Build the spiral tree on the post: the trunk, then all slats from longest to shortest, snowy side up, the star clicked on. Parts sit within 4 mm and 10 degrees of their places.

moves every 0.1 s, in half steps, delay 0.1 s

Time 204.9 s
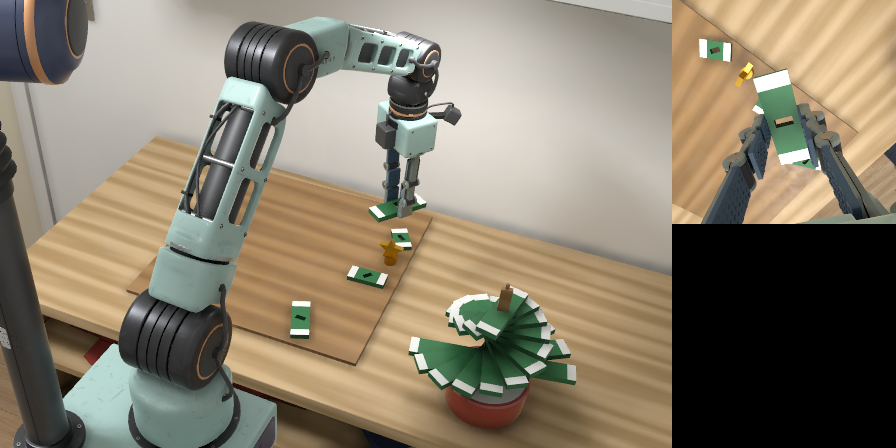C538 R540717550501600500556500417032e486619485

R533464431498462499500
R536466428499462502500
R536468428499464502500
R536472428500464500500
R536474426498462499500
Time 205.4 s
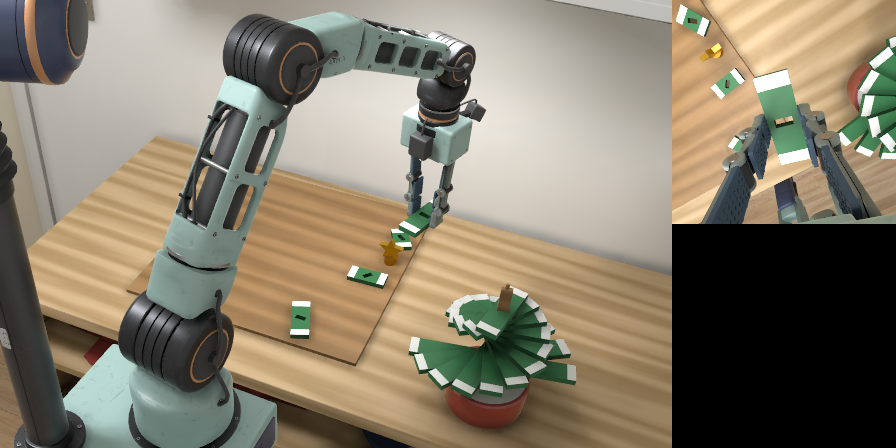C538 R551707528501600500583500445032e488611472

R536476426498462499500
R536478426499462502500
R538480422499462502500
R539482421498466499500
R537486424498476499500
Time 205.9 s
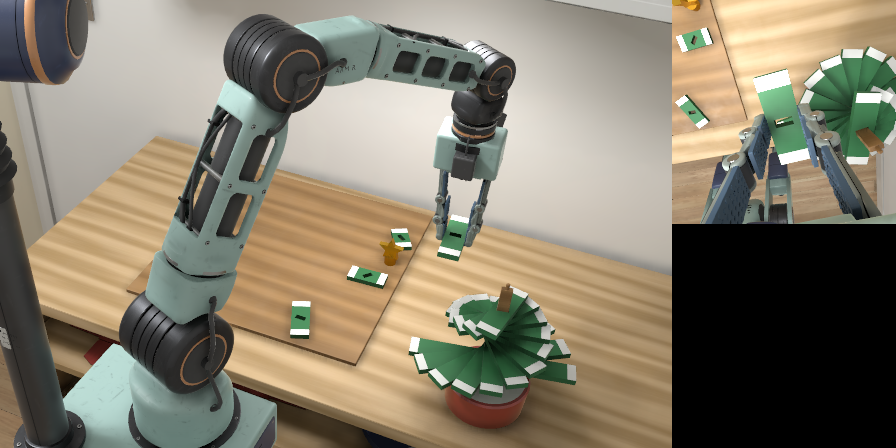C538 R561702507500600500597500476032e489608462

R533490431498488499500
R528496448
R518498466
R508500484
hold
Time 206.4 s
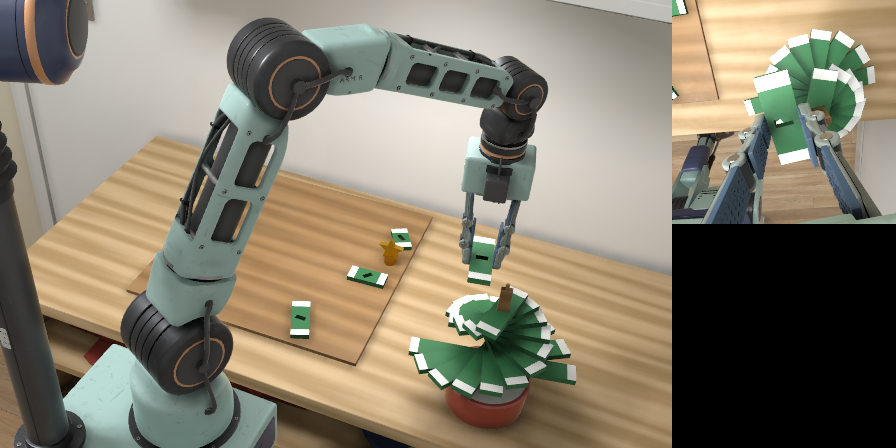C538 R566701496500600499598499479032e490607458

hold
hold
R512500489
R525500479
R535502470
R538504467
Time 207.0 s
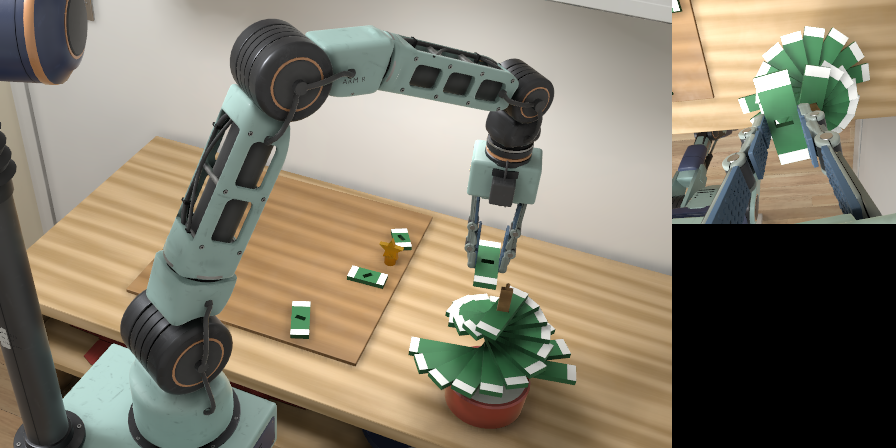C538 R570701493500600499598499479032e493608458

R532508474
R521510484500500500500
R509512492
R503514497
R500514500
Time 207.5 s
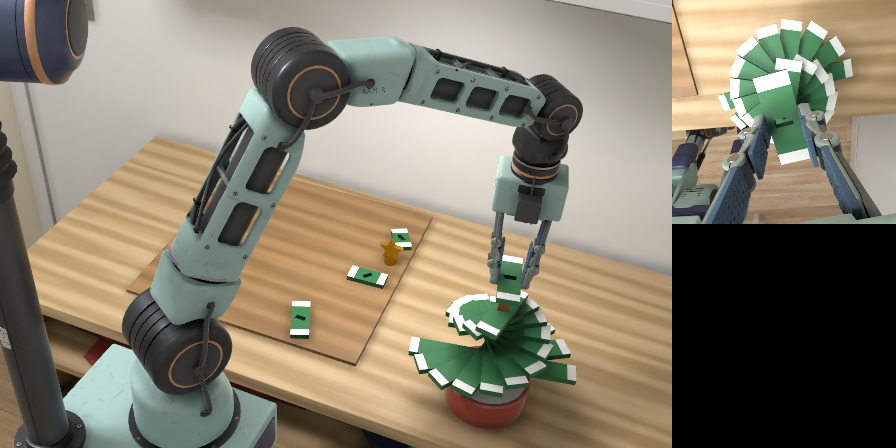C538 R576704488500600499598500479032e497609458

R499514502
R499512502
R500512500
R500508500
hold
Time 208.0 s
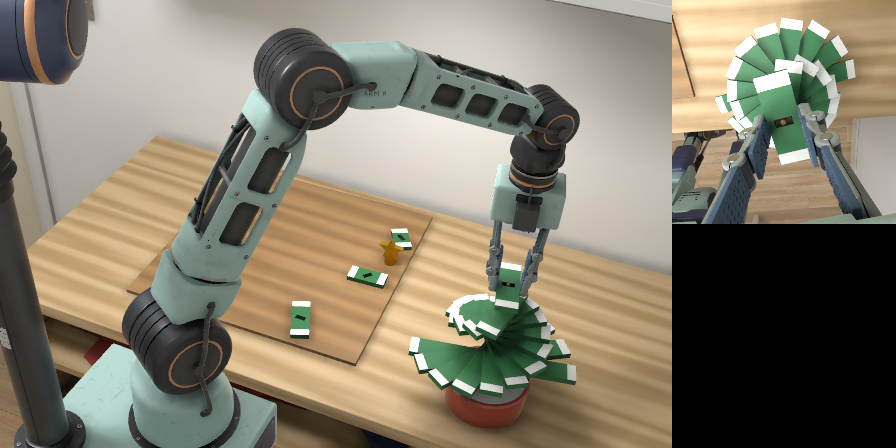C538 R576707488500600499598500479032e497610458

hold
R500512500
R500526500
R500536500
R500538500
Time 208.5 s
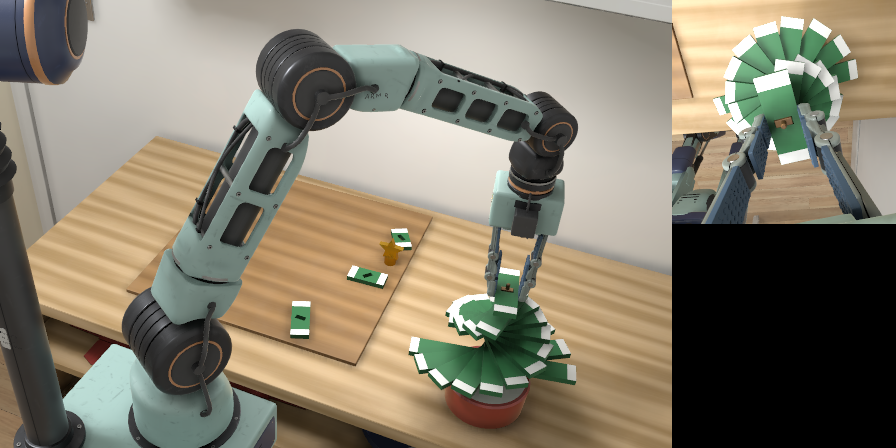C538 R576712488500600499598500479032e499611459

R500530500
R500518500
R500508500
hold
hold
